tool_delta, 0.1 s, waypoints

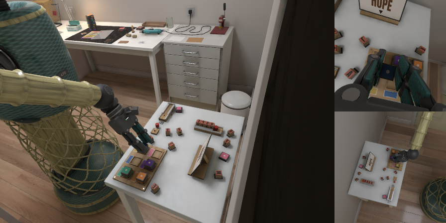R -148 566 504, 51 82 -25, -44 0 -90, 31. Base. Camera 1427, -6 64 77, 100 10 0

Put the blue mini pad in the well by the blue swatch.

R480524495500500499488 B500500500
